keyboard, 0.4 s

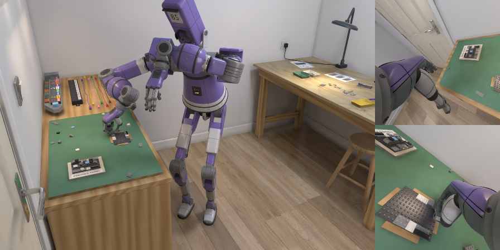R -374 750 1368, 0 100 0, -94 0 -34, 0, tips 17 40 107, 19 52 108, 6 44 74, -10 41 66. L -143 516 1218, 0 100 0, 32 0 95, 96, tips 15 12 123, 21 -106 124, 4 -106 125, -13 -107 122. Base. Camera 766, 0 46 89, 100 0 0

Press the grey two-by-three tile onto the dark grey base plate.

R> d3 f22 w2 thumb 1 5 -4 index 2 -6 -4 middle 0 0 -4 ring 0 0 -4
